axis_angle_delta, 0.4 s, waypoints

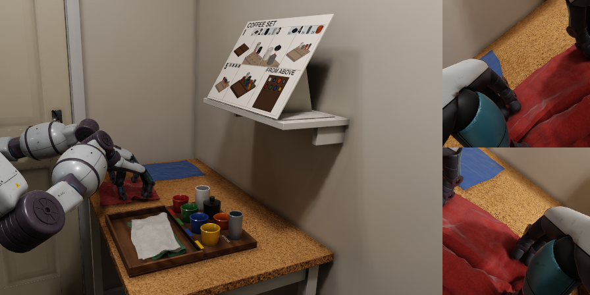R 664 3 23, 7 0 -100, 100 -7 7, 54, tips 21 21 153, 30 96 155, 6 96 154. L 688 182 24, 9 -1 -100, -97 23 -9, 51, tips 22 -25 153, 30 -96 155, 6 -96 155. Base. Camera 190 -1263 570, 55 80 -26, 83 -56 4

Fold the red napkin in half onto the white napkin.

right position: 0.2 -0.1 -0.5; rotation: -0.02 1.00 -0.01 2.8; gripper: 5.4; thumb: -0.1 -0.1 0.0; middle: 0.0 0.0 0.0
left position: 0.1 0.0 -0.6; rotation: 0.05 1.00 0.02 2.3; gripper: 5.7; thumb: -0.1 0.6 0.0; index: 0.0 0.0 0.0; middle: 0.0 0.1 0.0
base: 0.1 0.0 0.1
